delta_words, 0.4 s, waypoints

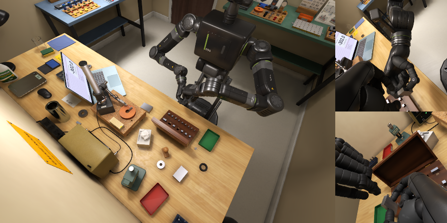R 169 771 563, 68 21 -71, -73 30 -61, 8, tips 16 30 107, 18 61 109, 7 45 67, -10 42 59, -22 41 54. L 163 717 552, 2 100 -1, 69 -2 -72, 10, tips 15 -29 124, 15 -64 125, 6 -44 74, -10 -40 66, -22 -39 59. Base. Camera 1712, 4 84 54, 100 -4 0

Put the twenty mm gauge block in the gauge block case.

R right 6 up 1 near 7 tipaway 0 close 4t500501499i501497498m500500499r500500500l501499499 L up 2 away 2 cw 1 close 1t500500500i499500500m500500500r500500500l501500499 B500500500
